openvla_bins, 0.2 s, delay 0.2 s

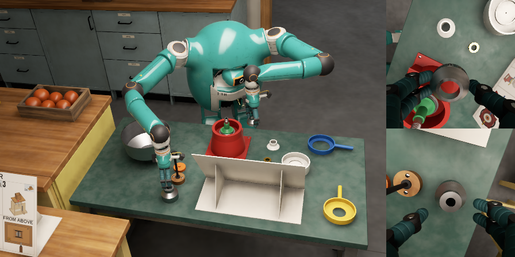R -105 206 1825, 9 79 60, 2 60 -80, 64, tips 0 -41 145, 12 40 146, -12 40 146. L 263 -37 1951, 11 79 60, 15 59 -80, 47, tips 0 32 145, 12 -32 146, -12 -32 146. Base. Camera 2101, -9 -79 -60

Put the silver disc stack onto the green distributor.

128 128 128 128 128 128 131 128 128 128 128 128 128 128 128 128 96 117 135 129 127 127 66 128 128 128 128 128 128 128 128 128 128 128 128
